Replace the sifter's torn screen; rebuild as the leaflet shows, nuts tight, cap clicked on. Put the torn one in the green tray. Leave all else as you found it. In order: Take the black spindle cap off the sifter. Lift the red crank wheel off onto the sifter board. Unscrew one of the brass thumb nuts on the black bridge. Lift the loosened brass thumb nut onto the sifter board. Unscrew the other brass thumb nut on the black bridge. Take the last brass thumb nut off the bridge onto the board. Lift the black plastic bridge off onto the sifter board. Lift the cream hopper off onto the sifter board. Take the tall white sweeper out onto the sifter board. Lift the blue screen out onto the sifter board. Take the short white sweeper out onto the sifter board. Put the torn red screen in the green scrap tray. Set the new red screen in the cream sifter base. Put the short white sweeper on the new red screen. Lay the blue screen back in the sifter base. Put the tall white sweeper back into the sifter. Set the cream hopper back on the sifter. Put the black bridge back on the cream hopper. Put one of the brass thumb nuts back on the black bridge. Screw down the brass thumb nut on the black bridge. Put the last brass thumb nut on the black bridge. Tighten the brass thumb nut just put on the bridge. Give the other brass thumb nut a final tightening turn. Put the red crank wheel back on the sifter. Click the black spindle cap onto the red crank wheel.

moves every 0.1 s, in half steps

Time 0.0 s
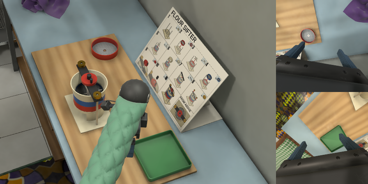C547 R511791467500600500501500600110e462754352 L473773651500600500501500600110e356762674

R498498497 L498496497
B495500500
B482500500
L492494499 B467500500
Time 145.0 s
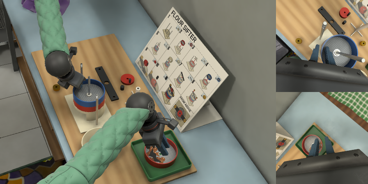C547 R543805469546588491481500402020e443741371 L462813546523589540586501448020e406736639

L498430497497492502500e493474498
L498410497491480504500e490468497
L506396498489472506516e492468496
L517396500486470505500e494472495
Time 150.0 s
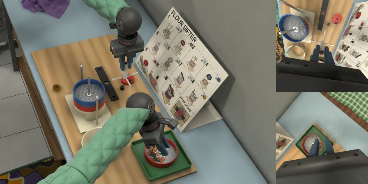C547 R543805469546588491481500402020e443741371 L505786547501600500591499541017e412734633

L418424474e482476509
L411434472e480478510
L406444468e480480510
L400464467e481488512
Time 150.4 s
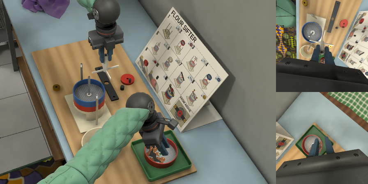C547 R542805469546588491481500402020e443741371 L488775542501600500591499541017e404728637

L406486471e486496511
L433512478
L466528488
L488524494
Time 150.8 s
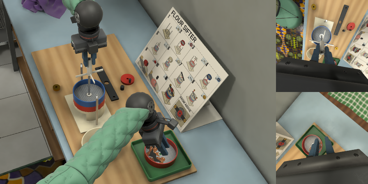C547 R543805469546588491481500402020e443741371 L474777538500600501591500541017e401728640

hold
hold
L495496496
hold
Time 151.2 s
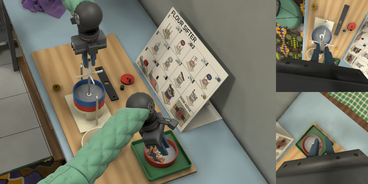C547 R542805469546588491481500402020e443741371 L474778537500600500591500541017e401729640

hold
hold
L497500500
L496502498
L496506498
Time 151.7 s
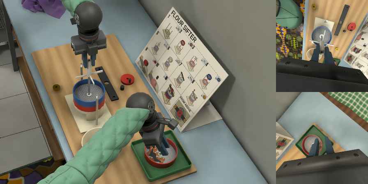C547 R543805469546588491481500402020e443741371 L474778538500600500591500541017e401729640

L496508498
L498508497
L498504497
hold
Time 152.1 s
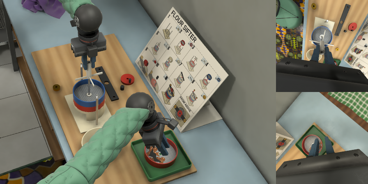C547 R543805469546588491481500402020e443741371 L474780538500600500591500541017e401730641

hold
hold
L497520500
L499546498e513522498
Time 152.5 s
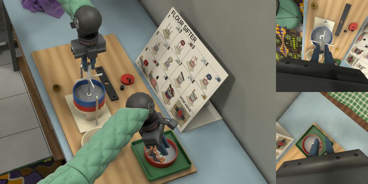C547 R542805469546588491481500402020e443741371 L474782538500600500591500541017e401731641

L499566498e516526495
L498570497e516530498
L496564498e516532498
L496552498e515528496
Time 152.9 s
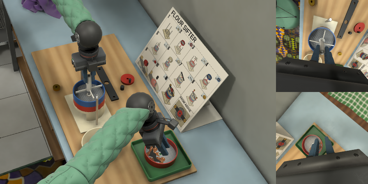C547 R543805469546588491481500402020e443741371 L474797538500600500591500541017e402736642

L496536498e514520495
L496522498
hold
hold
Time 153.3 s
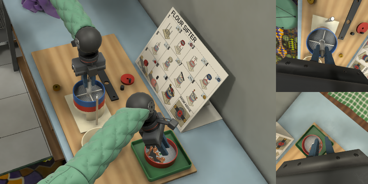C547 R543805469546588491481500402020e443741371 L474803538500600500591500541017e403738642

hold
L496498498500500500519
hold
hold
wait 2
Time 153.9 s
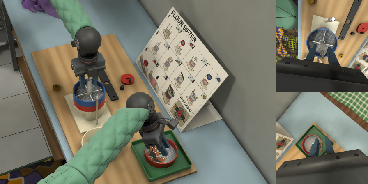C547 R542805469546588491481500402020e443741371 L473803538500600500591500541036e403739642

hold
L499482498
L499458498
L499432496
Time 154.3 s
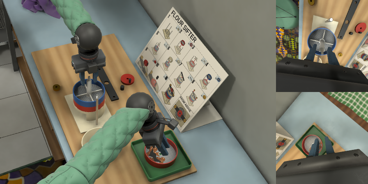C547 R543805469546588491481500402020e443741371 L474800538500600500591500541036e403737642

L497416490502500499500e507468482
L498424467502500496492e520464470
L496454431502500493500e541468452
L496486405504500492500e561476434
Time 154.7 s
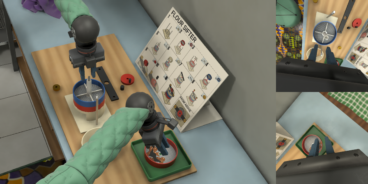C547 R542805469546588491481500402020e443741371 L474785528504600502591496541028e405730637

L496512398506500491500e566484428
L496526401504500492500e565492426
L494536402503502490500e565498424
L494544409503502490500e562506426
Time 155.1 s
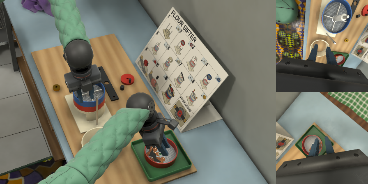C547 R543805469546588491481500402020e443741371 L474792507510599505591489540028e418726622

L495552414503500490500e561510424
L497562420503500490500e559518426
L496570425503500490500e558528427
L497574440503500490500e549532436
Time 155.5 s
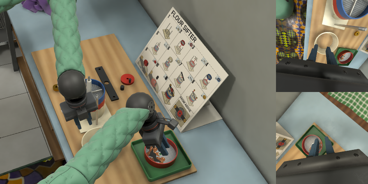C547 R543805469546588491481500402020e443741371 L473807490517598508590482540028e430727607

L498580457503500490500e542538446
L498572471502500493500e533536460
L498554487501500494500
L498532494
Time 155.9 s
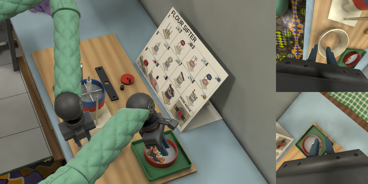C547 R543805469546588491481500402020e443741371 L474821485521597510589477539028e436733599

L497512500
hold
hold
L499496498
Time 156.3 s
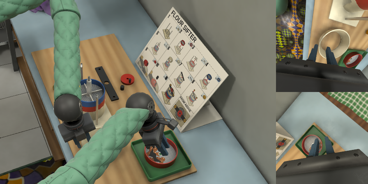C547 R542805469546588491481500402020e443741371 L474822485521597509589477539028e436734599

L499506498
L497522500
L497534500
L497538500
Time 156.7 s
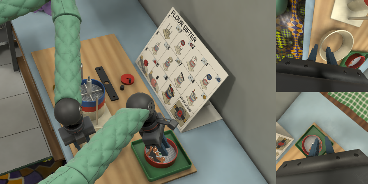C547 R543805469546588491481500402020e443741371 L474828485521597509589477539028e437737598

L497532500
L497522500e508516491
L497510500
hold
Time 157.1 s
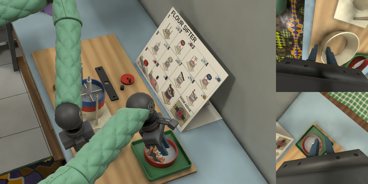C547 R543805469546588491481500402020e443741371 L473833485521597509589477539028e438739597

hold
L499498498500500500472
hold
hold
hold
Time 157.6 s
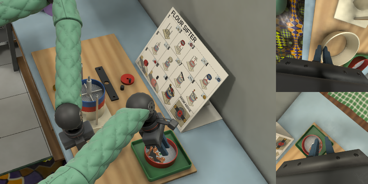C547 R543805469546588491481500402020e443741371 L474833485521597509589477539007e439739597

L497496500
hold
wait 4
L498496501
L497496502
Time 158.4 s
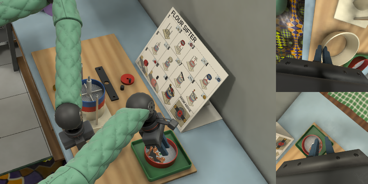C547 R543805469546588491481500402020e443741371 L473833485521597509589477539007e438739597

hold
hold
hold
L499468498
L498438501
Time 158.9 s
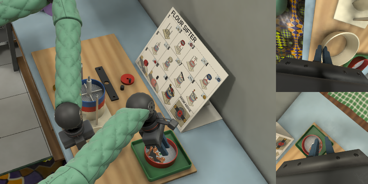C547 R543805469546588491481500402020e443741371 L473831485521597509589477539007e438738598

L497410502e486462505
L496396505e482452506
L496384508
L494384512
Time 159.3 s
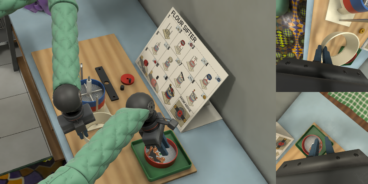C547 R542805469546588491481500402020e443741371 L473809486521597509589477539007e433727601

L492392519
L492390526e470460523
L489394536e466462528
L485396546e462468539
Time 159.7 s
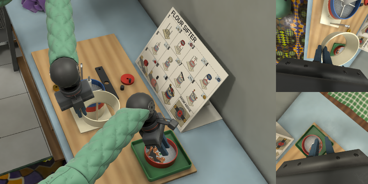C547 R543805469546588491481500402020e443741371 L471787492521597509589477539007e425718608

L480410560e457480550
L478424574e452492559
L473450588e447508570
L470476597e444522579
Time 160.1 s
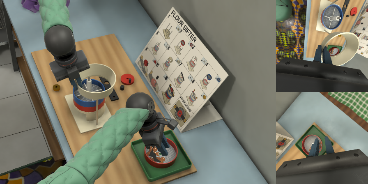C547 R542805469546588491481500402020e443741371 L467772505521597509589477539006e412714622

L470508600e446538581
L472532593e451548574
L476560575e463552558
L483580550e480554543
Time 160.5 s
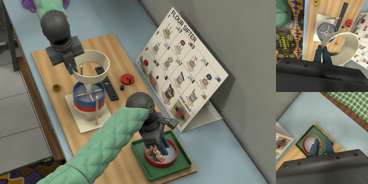C547 R542805469546588491481500402020e443741371 L461778528521597509589477539006e400723639

L489596526e501554522
L495596506e516548505
L497576500e519536498
L496554498
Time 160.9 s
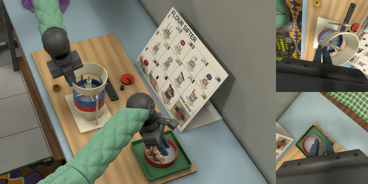C547 R543805469546588491481500402020e443741371 L460798532521597509589477539006e400732642

L496524498
hold
hold
hold
hold
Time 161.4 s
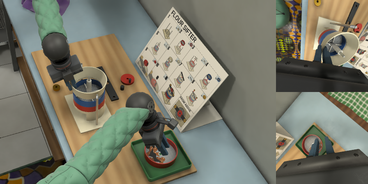C547 R542805469546588491481500402020e443741371 L460801532521597509589477539007e400733642

hold
hold
L499496496
hold
hold
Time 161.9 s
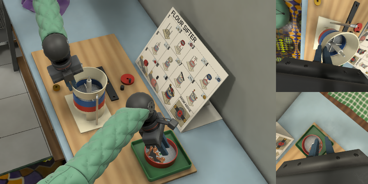C547 R543805469546588491481500402020e443741371 L460801531521597509589477539007e401733642

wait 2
L497498500
L497502500
L499506498
L499508498
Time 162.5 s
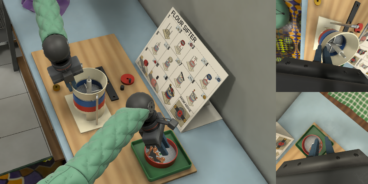C547 R543805469546588491481500402020e443741371 L460803531521597509589477539006e401734642

L499508498
L498506497
L498506497
hold
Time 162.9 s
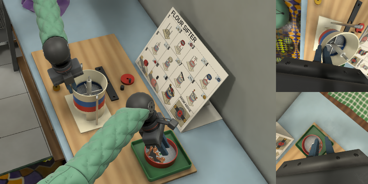C547 R543805469546588491481500402020e443741371 L460805531521597509589477539007e401735642

hold
L497496500500500500522
hold
hold
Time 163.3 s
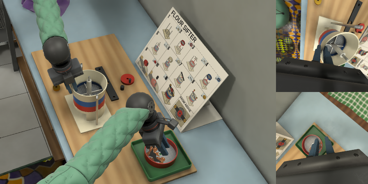C547 R543805469546588491481500402020e443741371 L460805531521597509589477539021e401735642

hold
hold
L498482497
L498456497
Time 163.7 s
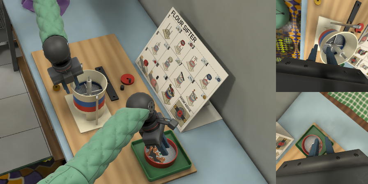C547 R543805469546588491481500402020e443741371 L460803531521597509589477539029e401735642

L502428503e493478498
L507408512498500504520e486470498
L520412530498500507500e480480507
L537430552498500507500e478498517
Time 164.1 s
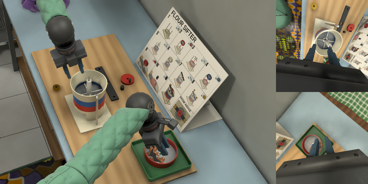C547 R542805469546588491481500402020e443741371 L463785536518598508590480540048e396729644

L550462570498500507500e478514521
L554490579498500507500e483526520
L556516578498500507500e489532518
L554534575498500507500e495536516
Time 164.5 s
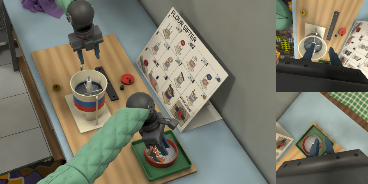C547 R543805469546588491481500402020e443742371 L475785554512599505591487540049e390733649

L549552568499500506500e501538512
L542564563499500506500e503540510
L538576554499500506500e509542506
L532582546496500505500e511536502
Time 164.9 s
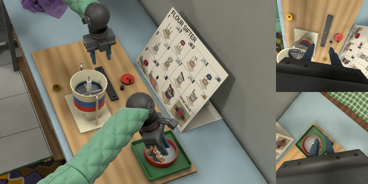C547 R543805469546588491481500402020e443741371 L485801567507600503591492540049e389741652

L526590538496500505500e513538500
L520592530498500504500e519540496
L513598520499500506500e524538492
L508594514499500506500e526532488
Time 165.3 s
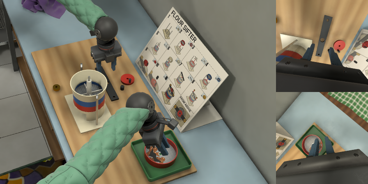C547 R543805469546588491481500402020e443741371 L489822573502600501591497540049e390749653

L502578506498502504500
L500556503498500504500
L497532500
L498512497
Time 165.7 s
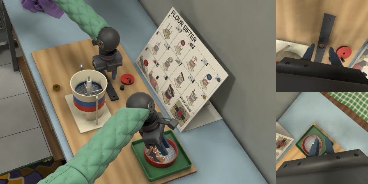C547 R543805469546588491481500402020e443742371 L489833574500600500592500540049e392753653

hold
hold
L499498498
L499510498
L497520500500502500500
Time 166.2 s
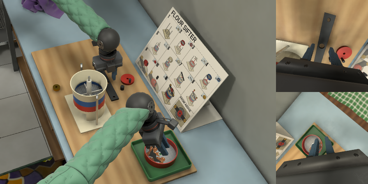C547 R542805469546588491481500402020e443742371 L489834574500600500592500540049e392754653

L497520500
L497514500
L498506497
hold
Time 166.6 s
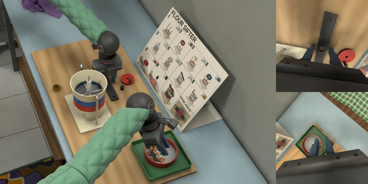C547 R543805469546588491481500402020e443742371 L489838574500600500592500539049e393756652

hold
L499496498500500500460
L497496500500500500460
L497496500500500500460
